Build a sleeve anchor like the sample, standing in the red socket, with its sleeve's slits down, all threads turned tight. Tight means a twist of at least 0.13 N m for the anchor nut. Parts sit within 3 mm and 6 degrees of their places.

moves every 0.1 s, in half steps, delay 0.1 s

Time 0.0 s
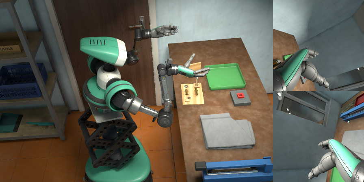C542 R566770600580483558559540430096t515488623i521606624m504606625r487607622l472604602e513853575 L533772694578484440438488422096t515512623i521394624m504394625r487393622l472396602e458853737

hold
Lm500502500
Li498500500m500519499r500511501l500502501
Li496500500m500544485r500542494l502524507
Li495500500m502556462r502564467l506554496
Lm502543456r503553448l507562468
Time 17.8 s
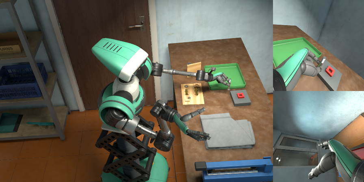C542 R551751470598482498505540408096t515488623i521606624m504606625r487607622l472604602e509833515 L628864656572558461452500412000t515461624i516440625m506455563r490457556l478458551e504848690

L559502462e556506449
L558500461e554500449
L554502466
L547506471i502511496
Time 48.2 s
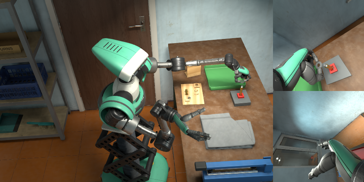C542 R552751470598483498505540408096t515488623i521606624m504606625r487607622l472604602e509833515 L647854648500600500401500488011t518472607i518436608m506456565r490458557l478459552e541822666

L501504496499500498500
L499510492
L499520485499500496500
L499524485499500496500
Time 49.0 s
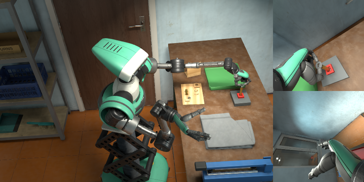C542 R552751470598483498505540408096t515488623i521606624m504606625r487607622l472604602e509833515 L647860645503600499401503488011t518472607i518436608m506456565r490458557l478459552e540825666

hold
L498502501
L498506501
L500510500
L500512500
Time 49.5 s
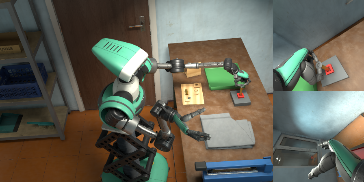C542 R552751470598483498505540408096t515488623i521606624m504606625r487607622l472604602e509833515 L647860645503600499401503488011t518472607i518436608m506456565r490458557l478459552e540826666

L499512498
L500512500
L500510500
L498512501
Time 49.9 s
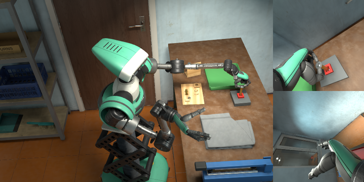C542 R552751470598483498505540408096t515488623i521606624m504606625r487607622l472604602e509833515 L647863645503600499401503488011t518472607i518436608m506456565r490458557l478459552e540826665

L498508501t499497498r500499500
L500498500
L500498500
hold
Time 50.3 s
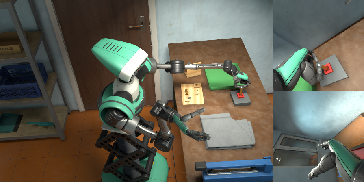C542 R551751470598482498505540408096t515488623i521606624m504606625r487607622l472604602e509833515 L647863645503600499401503488011t518472606i518436608m506456565r490458557l478459552e540827665

hold
hold
hold
Lt499498499i501505498
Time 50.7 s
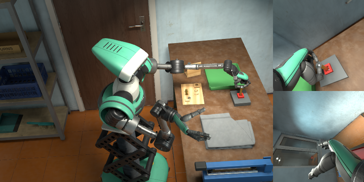C542 R551751470598482498505540408096t515488623i521606624m504606625r487607622l472604602e509833515 L647864645503600499401503488011t517472606i518436608m506456565r490458557l478459552e540827665

Lt499501503i499501505
Lt501510512i497487515m500500503r500500501l500500501
Lt499525518i496469517m500500506r500500502
Lt499533514i499461509m500501508r500502506l500500503
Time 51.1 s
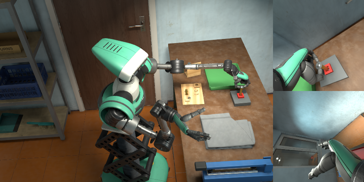C542 R551751470598482498505540408096t515488623i521606624m504606625r487607622l472604602e509833515 L647863645503600499401503488019t517477614i516429619m506456566r490458558l478459552e540827665

Lt499528506i501473501m500500506r500501504l500501504
Lt499517499m500500504
Lr500500502
Lt499504499i500499500l500500502
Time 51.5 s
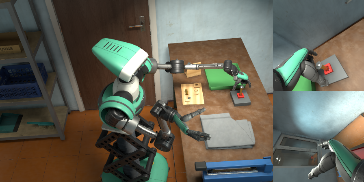C542 R552751470598483498505540408096t515488623i521606624m504606625r487607622l472604602e509833515 L647864645503600499401503488068t516509624i515395624m506456574r490459562l478460556e540827665

Lr500500502
Lr500500502
Ll501500501
L500498500t500498501i500502501r500501502l501501502
L498492501t500492501i500508501
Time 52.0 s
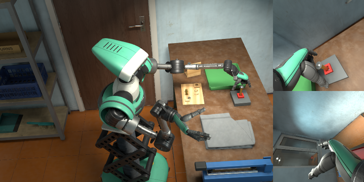C542 R552751470598483498505540408096t515488623i521606624m504606625r487607622l472604602e509833515 L647864645503600499401503488072t515512623i515394624m506456574r490459565l478460558e540827665

L498482501t500488501i500511501
L496466508500502500500t500486501i500512501
L490452514500504500500i500513500
L474448524501510502500i500513500
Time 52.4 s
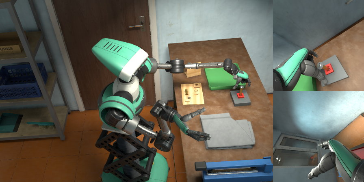C542 R552751470598483498505540408096t515488623i521606624m504606625r487607622l472604602e509833515 L646860645503600499401503489055t515501625i516406625m506456574r490460566l478461560e540826666

L457456530501516502500t500498498i500512500
L435476527499524503500t500493499i500512500
L417498523499528503500t500490500i500512500
L402518515499532503500t500489500i500510500
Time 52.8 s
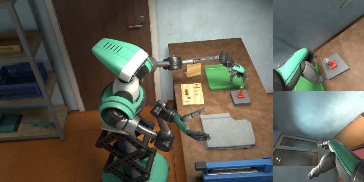C542 R552751470598482498505540408096t515488623i521606624m504606625r487607622l472604602e509833515 L638851650502600499400502499040t515494624i516421625m506456574r490460566l478461560e535826676

L393530510499532503500t500489500i500505500
L390534507499532503500t499490500i499503500e413490590
L389536505499532503500t500498500
L390536507499534503500t500498499i500507499m500500499r500500498l501500499
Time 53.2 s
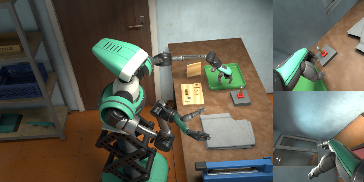C542 R552751470598482498505540408096t515488623i521606624m504606625r487607622l472604602e509833515 L618856653502600499402502521023t515481625i516430625m506456574r490460566l478461560e519828695

L392534506499532503500t500499500i500501500m500500501r500499500l501500500
L405528506499528504500t500498500i500501500m500500501
L420524501499526504500t500494499i500504499m500500499r500500499l500500499e468336535
L428522500499524503500t500496500i500499500m500499500r500501500l500501500e484330508
